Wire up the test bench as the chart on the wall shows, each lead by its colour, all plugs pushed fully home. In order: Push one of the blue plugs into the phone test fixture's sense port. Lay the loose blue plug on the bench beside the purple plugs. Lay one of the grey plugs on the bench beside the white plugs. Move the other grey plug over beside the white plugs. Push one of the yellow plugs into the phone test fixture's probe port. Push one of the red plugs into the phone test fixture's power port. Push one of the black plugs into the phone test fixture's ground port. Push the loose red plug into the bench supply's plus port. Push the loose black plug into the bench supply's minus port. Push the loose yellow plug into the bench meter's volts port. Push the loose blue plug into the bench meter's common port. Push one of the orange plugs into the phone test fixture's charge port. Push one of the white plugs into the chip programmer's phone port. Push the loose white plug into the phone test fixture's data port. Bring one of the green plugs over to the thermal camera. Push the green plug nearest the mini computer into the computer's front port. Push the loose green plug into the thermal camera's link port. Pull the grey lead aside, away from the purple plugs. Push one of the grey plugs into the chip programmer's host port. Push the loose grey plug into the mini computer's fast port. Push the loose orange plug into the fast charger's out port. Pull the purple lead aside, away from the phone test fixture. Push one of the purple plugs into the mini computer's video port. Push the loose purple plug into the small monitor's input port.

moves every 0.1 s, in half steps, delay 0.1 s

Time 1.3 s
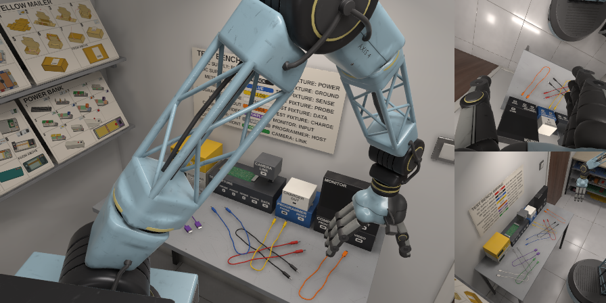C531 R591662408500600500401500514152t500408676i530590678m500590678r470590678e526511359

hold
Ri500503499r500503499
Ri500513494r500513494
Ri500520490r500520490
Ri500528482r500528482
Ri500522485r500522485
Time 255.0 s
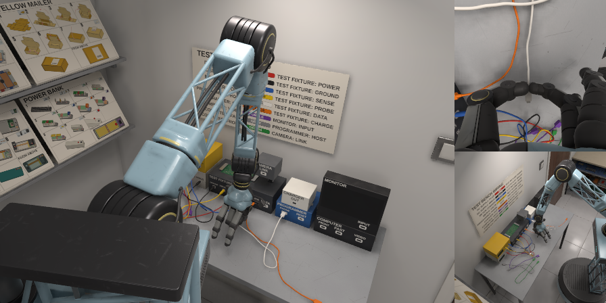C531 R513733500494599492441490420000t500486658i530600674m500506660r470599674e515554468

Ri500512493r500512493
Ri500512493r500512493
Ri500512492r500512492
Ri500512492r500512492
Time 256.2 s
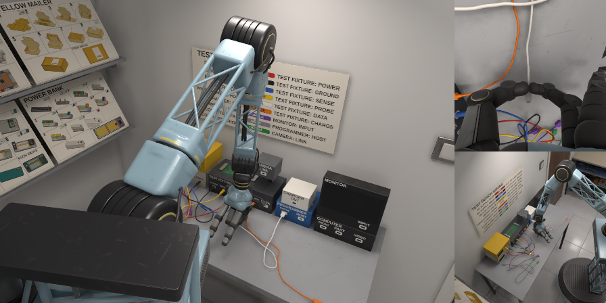C531 R515731500492599493433490426000t500486658i530620661m500506660r470626655e516552467

R524464501504556502500e517470468
R528466505506560504500e523472467
R530472509508560504500
R532480515508560502500
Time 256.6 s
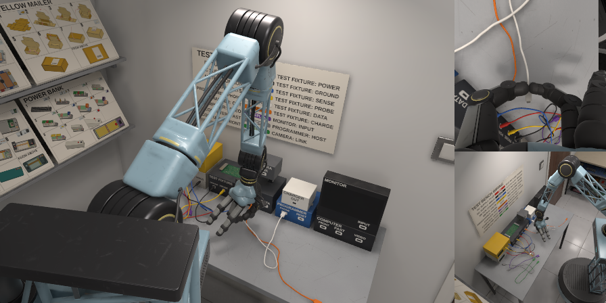C531 R519725501490599499411490454000t500486658i530620661m500506660r470626655e520547460

R531488521508562502500
R531494527510562502500
R533496529510560500500
R533500529510560498500
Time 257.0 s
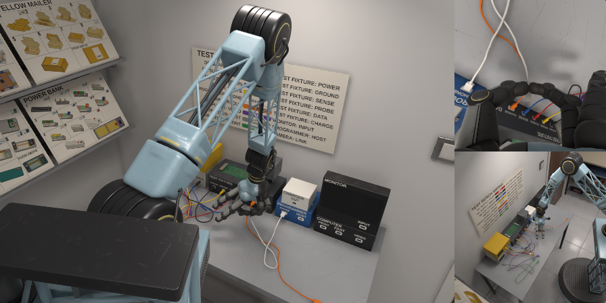C531 R527723506491599511400491502000t500486658i530620661m500506660r470626655e522546458

R531504531510560498500
R531522533510552498500
R531540533508540496500
R521552527504522498500
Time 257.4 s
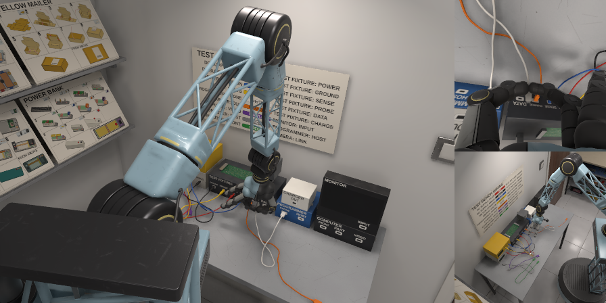C531 R532726512497598518407491535000t500486658i530620661m500506660r470626655e522550461

R511550520502508498500
R508544512
R504534508
R502520506
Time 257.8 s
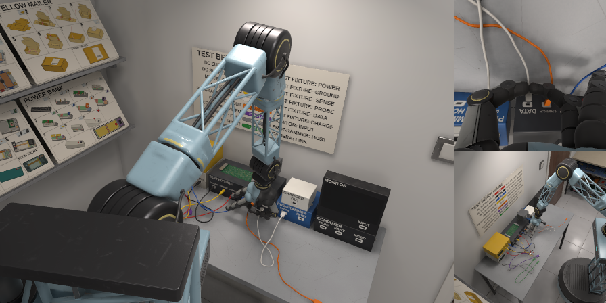C531 R535735516499598519409491541000t500486658i530620661m500506660r470626655e524559465

hold
hold
hold
hold
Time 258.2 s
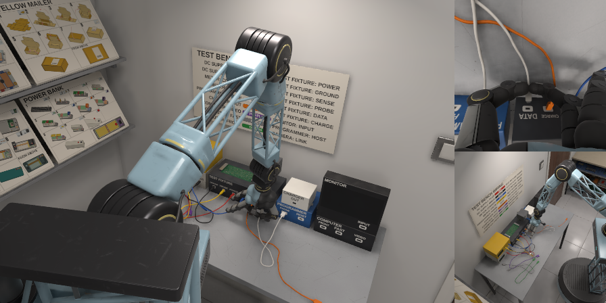C531 R535737517499598520409491541000t500486658i530620661m500506660r470626655e525560466

R506500510
R511500522
R513502528
R513504526
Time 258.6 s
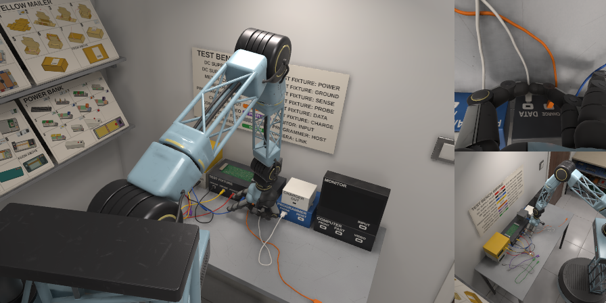C531 R537737520499598520409491541000t500486658i530620661m500506660r470626655e524561467

R510504516
R506504510
R502504506
R502502506
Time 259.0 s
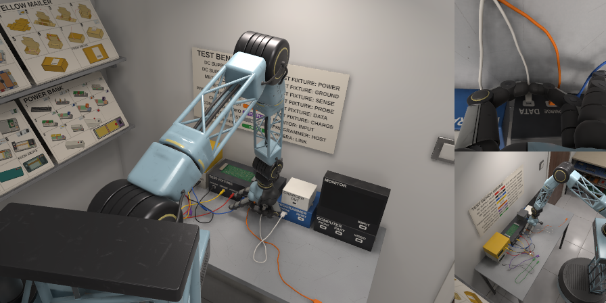C531 R538738523499598520409491541000t500486658i530620661m500506660r470626655e524563468

R504500508
R504498508
R502494508
R500490508
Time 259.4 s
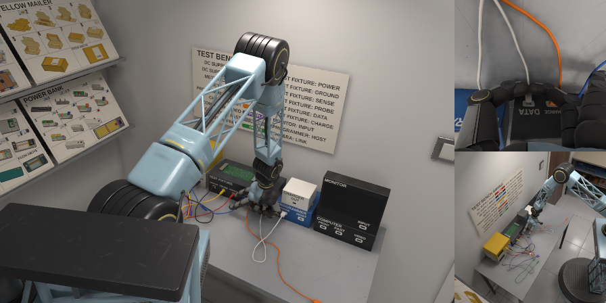C531 R538738523499598519409491541000t500486658i530620661m500506660r470626655e524563468

R500488508502500502500
R500488508
R502488508r500499501
R500488508
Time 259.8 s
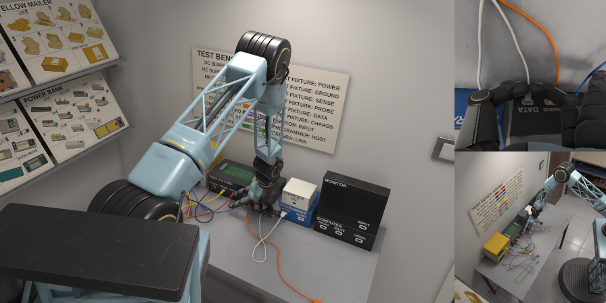C531 R538737523498598520409490541000t500485658i530620661m500506660r470626656e524562467

R502488510502500500500
R504490510502500502500e500498498
hold
R504494510
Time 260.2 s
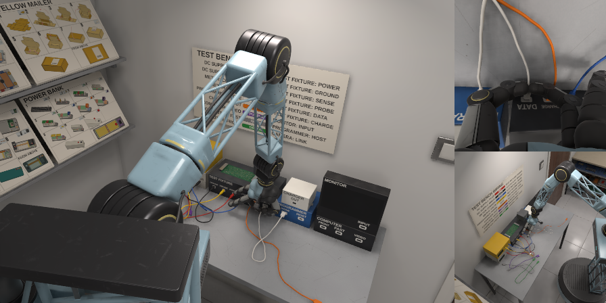C531 R538736524497598520410489541000t500485659i530620661m500506660r470625656e524561467

hold
hold
hold
R506496512
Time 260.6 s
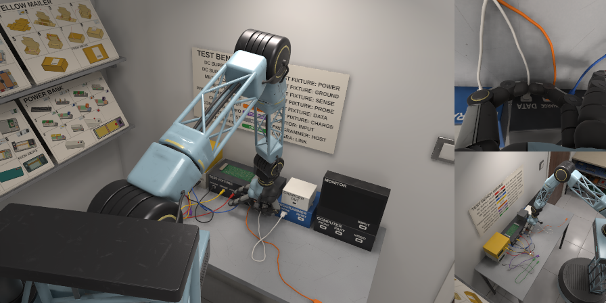C531 R537735524497598520410489541000t500485659i530620661m500506660r470625656e524561467

R508496514
R510494516
R510494518
R508494514
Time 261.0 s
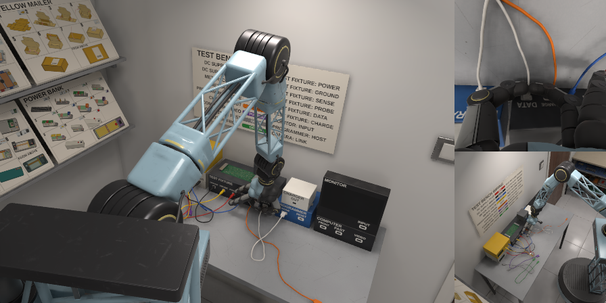C531 R538735525497598520410488541000t500485659i530620661m500506660r470625656e524561467

R508492514
hold
hold
hold
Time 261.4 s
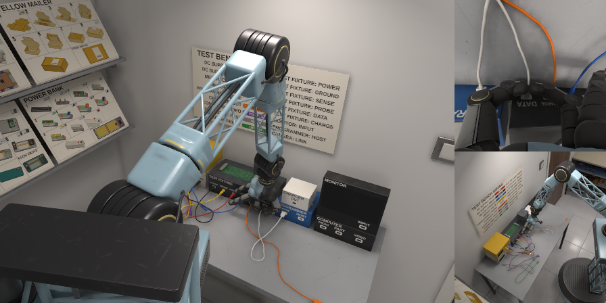C531 R538735525497598520410488541000t500485659i530620661m500506660r470625656e524561467

R504498506
R500500500
R498500498
hold
hold
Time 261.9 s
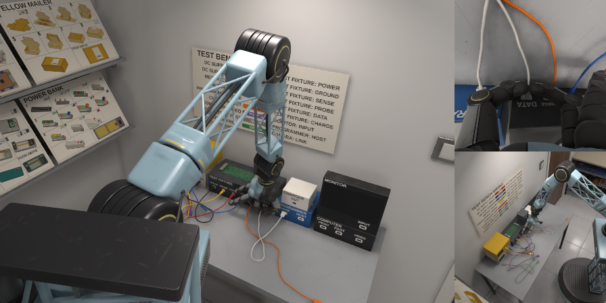C531 R538735525497598521410489541000t500485659i530620661m500506660r470625656e524561467

R500500500
hold
hold
hold
Rt500502499i500505496m500507500r500500501
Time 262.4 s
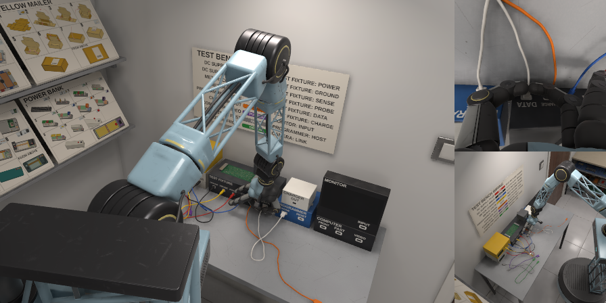C531 R538735525497598521410489541000t500485659i530621661m500506660r470625656e524561467

Rt500498499m500512500
Rt500493500m500517500
R498500500t500489500
Rt500491499m500506500
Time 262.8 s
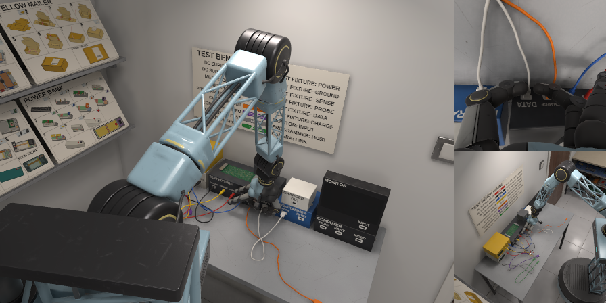C531 R538735525497598521409489541020t500478659i530625657m500522660r470625657e524561467

Rt500496499
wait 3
R500500498
hold
R498498496
R498494496
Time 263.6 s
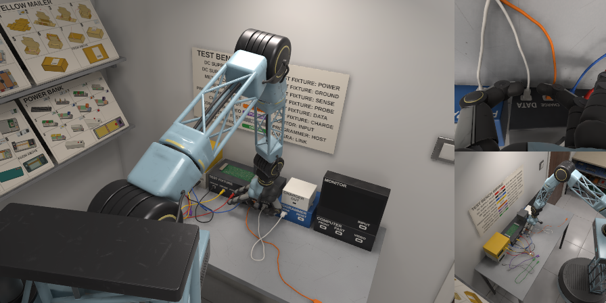C531 R538735524497598521409489541023t500476657i530625657m500522660r470625657e524561466

R498490496
R498474496
R498448498
R498414500
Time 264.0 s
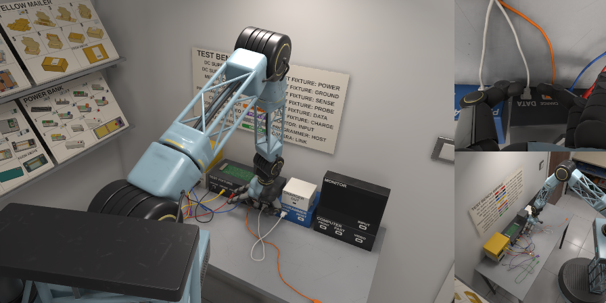C531 R537732523497598521409489541023t500476657i530625657m500522660r470625657e523556464

R498386500
R482380498498506500500
R454394497496518500500
R420428498494528502500
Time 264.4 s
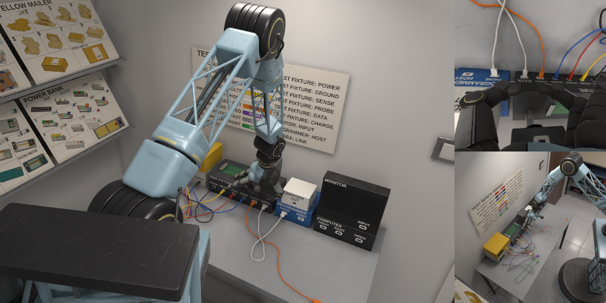C531 R534707523498598521412489546023t500476657i530625657m500522660r470625657e511537458

R398464497492538502500e385458519
R390492493492542502500e389478527
R388500493492542500500e393486527
R386500493492542502500e397490523
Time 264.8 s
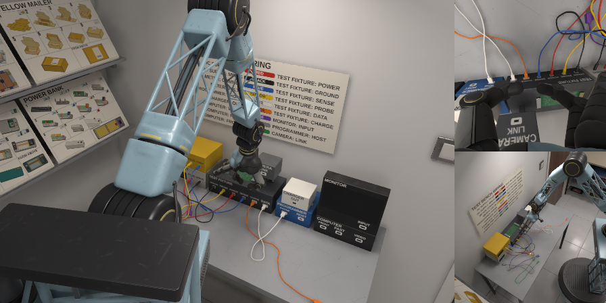C531 R512703521503599516428491569023t500476657i530625657m500522660r470625657e490531462

R384500495492542502500e401492519
R384500493492544504500e408494514
R382500493492544504500e414496510
R384500493492544504500e410498508
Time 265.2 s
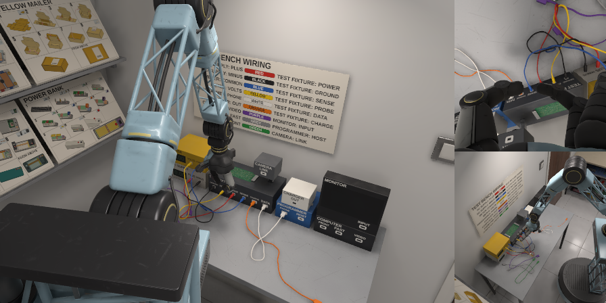C531 R489703520504599509453494588023t500476657i530625657m500522660r470625657e471529465

R384500493492544504500e404500505
R376500493494548506500e398502501
R372502493494550508500e398506499
R374510491494548508500
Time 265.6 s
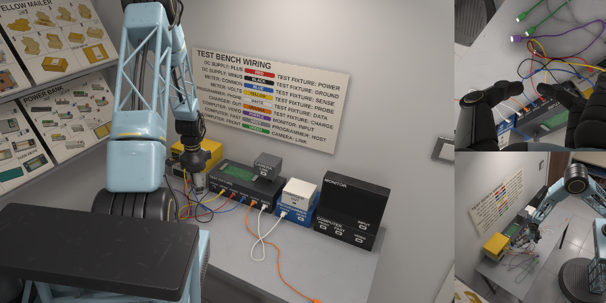C531 R464703518503600503485498599023t500476657i530625657m500522660r470625657e450530465

R390522493496542506500
R426542496498528504500
R464558497498514504500
R490562500
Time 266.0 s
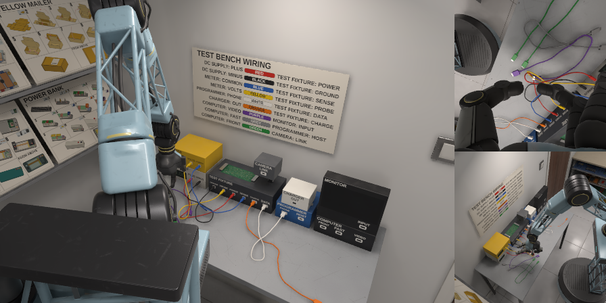C531 R448709516501600500507500600023t500476657i530625657m500522660r470625657e439536468

R500560500
R500556500
R500554500
R502546500
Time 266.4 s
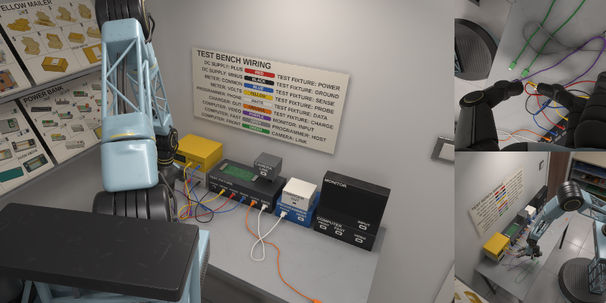C531 R447722516500600499507501600023t500476657i530625657m500522660r470625657e440545475

R502536498
R500518500502500500500
R500506500
hold
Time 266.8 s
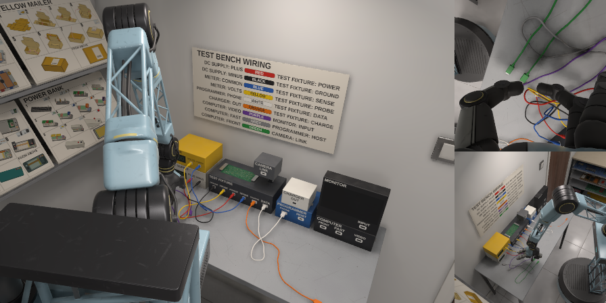C531 R447727516500600500507500600023t500476657i530625657m500522660r470625657e441548478

hold
hold
hold
hold
R500524498
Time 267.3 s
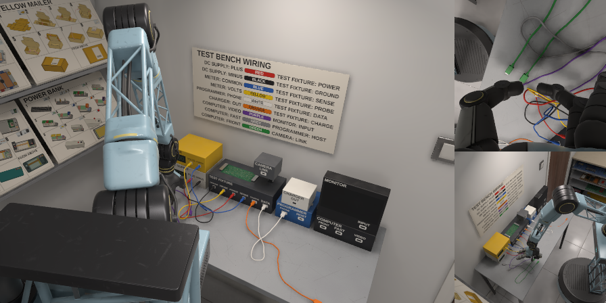C531 R447727516500600500507500600023t500476657i530625657m500522660r470625657e441548478

R498550498
R498568496
R498566496500502500500
R498548496
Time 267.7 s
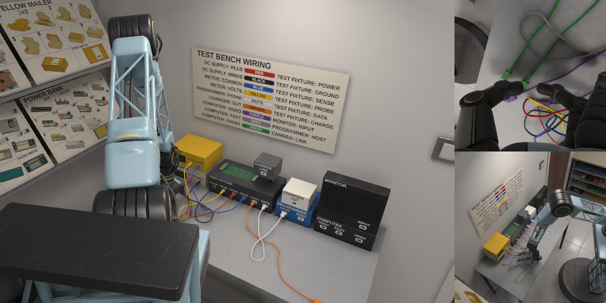C531 R447739515500600500508500600023t500476657i530625656m500522660r470625657e442558483

R500528500
R500516502
R500518500t500499503
hold
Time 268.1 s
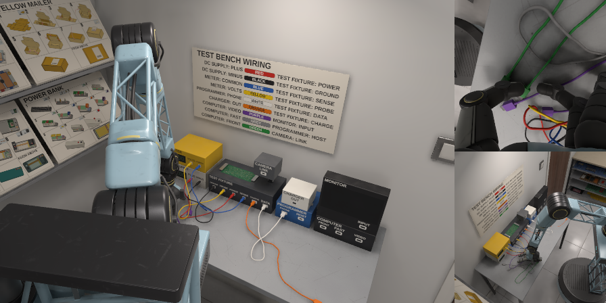C531 R447742515500600500508500600021t500478654i530625656m500522660r470625657e442561485

Rt500497506
hold
Rt500496507
Rt500495508
hold
Rt500494509
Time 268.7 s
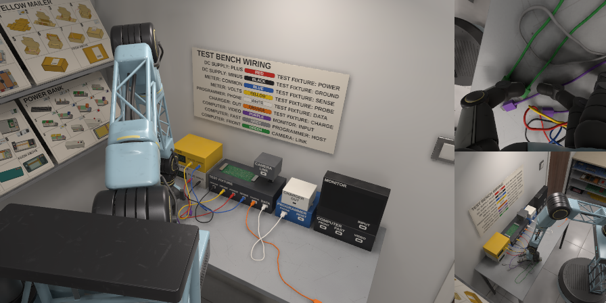C531 R447742515500600499508501600020t500479655i530625656m500522660r470625657e442561485

Rt500493509
Rt500492509
Rt500492510
Rt500491510
Rt500494506m500498500
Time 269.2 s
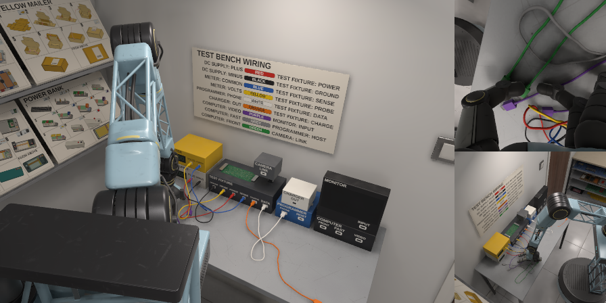C531 R447742515500600499508501600020t500479656i530625656m500522660r470625657e442561484

R502512500t500500503m500495500
R502506500t500501502
R502500502
R502496502t500501502
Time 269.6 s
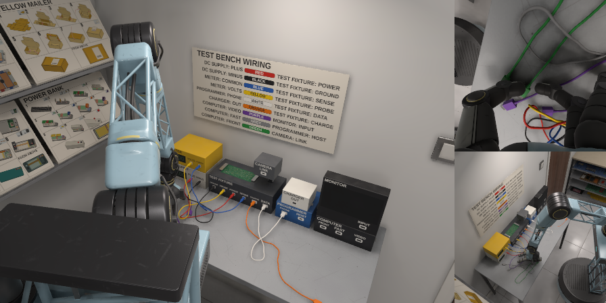C531 R447741516500600500508500600015t500480657i530625656m500517660r470625657e442560484

R502502502t500499501i500499501m500497499
R500512500t500502499i500496504m500492497r500497503
R500516500t500505497i500493506m500488494r500493506
R500518500i500491507m500490495r500492507
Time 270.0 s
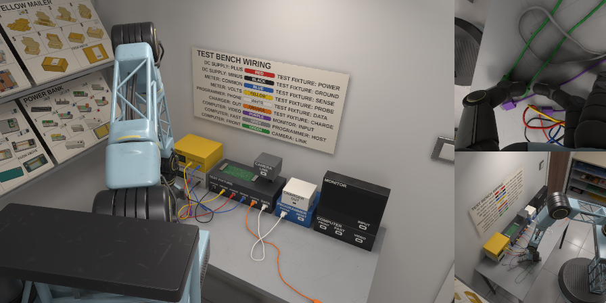C531 R447742516500600500508500600005t500482654i530622660m500511657r470622659e442561485

Rt500499504i500504497m500506503r500502498
Rt500497506i500506495
Rt500496508i500507494
Rt500495508i500505495r500505496
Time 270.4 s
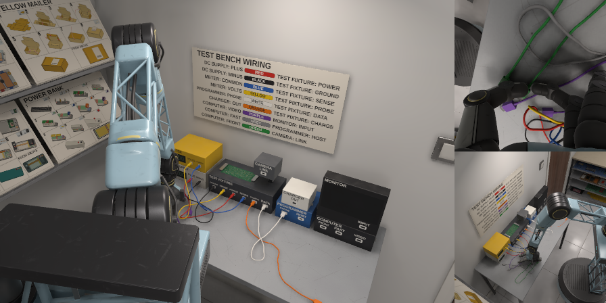C531 R447742515500600500509500600008t500484653i530622660m500515660r470621661e442561485

Rt500494509
Rt500493509i500504496
Rt500492509r500501499
Rt500492509
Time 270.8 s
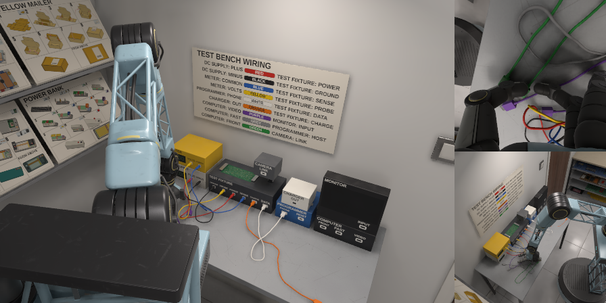C531 R447742516500600499508501600009t500484655i530621660m500516660r470625657e442561485

Rt500491510
Rt500491510
R502516500t500488510i500505496m500502500
R502506500t500484509m500505500
R500494498t500482509i500503497
